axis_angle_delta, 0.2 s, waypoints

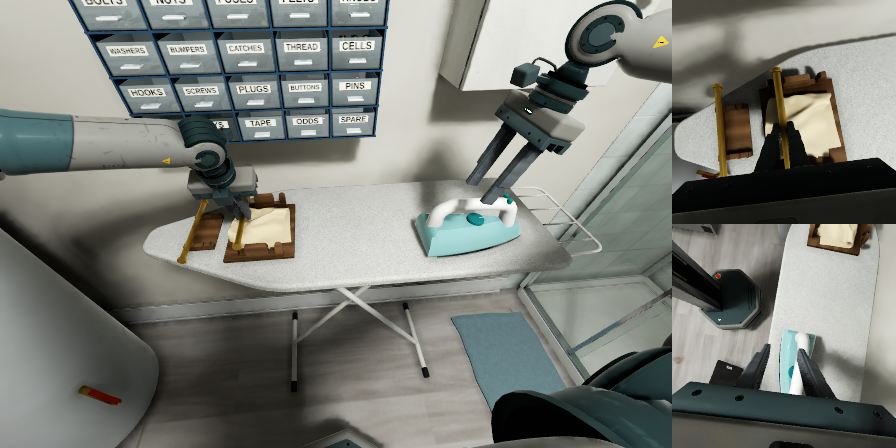R 454 -431 1097, 5 26 -96, 98 -19 0, 50. L 691 48 952, 33 -7 -94, -21 -98 0, 13. Base. Camera 133 -27 1422, 68 -21 -71, -30 -95 0

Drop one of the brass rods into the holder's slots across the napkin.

right position: 0.0 0.0 0.0
left position: 0.0 -0.1 -0.5; gripper: 0.0
base: 0.0 0.0 0.0
